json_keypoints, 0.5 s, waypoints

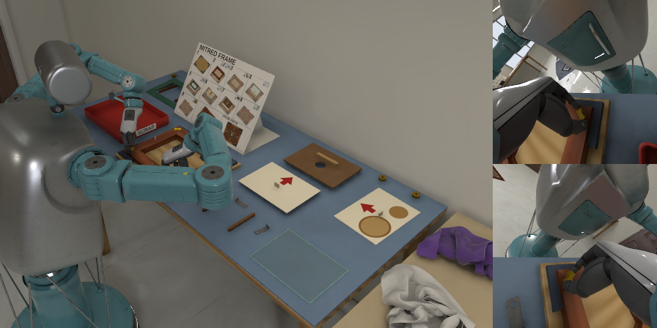R 397 -184 45, -3 2 -100, -69 72 3, 9, tips 16 30 124, 16 64 125, 7 45 63. L 397 75 45, 0 0 -100, 69 73 0, 18, tips 15 -24 124, 15 -69 125, 7 -45 63. Base. Camera -271 -1218 973, 56 59 -58, 73 -69 0
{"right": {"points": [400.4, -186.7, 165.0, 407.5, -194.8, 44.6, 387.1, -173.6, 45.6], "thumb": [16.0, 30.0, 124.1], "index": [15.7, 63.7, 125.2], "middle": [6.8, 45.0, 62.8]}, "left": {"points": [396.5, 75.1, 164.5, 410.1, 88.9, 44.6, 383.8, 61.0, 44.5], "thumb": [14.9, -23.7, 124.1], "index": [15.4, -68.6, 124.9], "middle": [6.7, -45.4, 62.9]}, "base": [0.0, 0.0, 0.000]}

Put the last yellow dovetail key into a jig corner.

{"right": {"points": [400.5, -186.8, 165.0, 407.7, -195.1, 44.6, 386.9, -173.4, 45.6], "thumb": [15.9, 29.0, 124.1], "index": [15.4, 65.1, 125.4], "middle": [6.8, 45.1, 62.7]}, "left": {"points": [396.2, 75.1, 170.3, 410.0, 89.1, 50.3, 383.4, 60.9, 50.3], "thumb": [14.9, -24.7, 124.1], "index": [14.9, -71.5, 125.9], "middle": [6.7, -44.4, 64.9]}, "base": [0.1, -0.1, 0.000]}
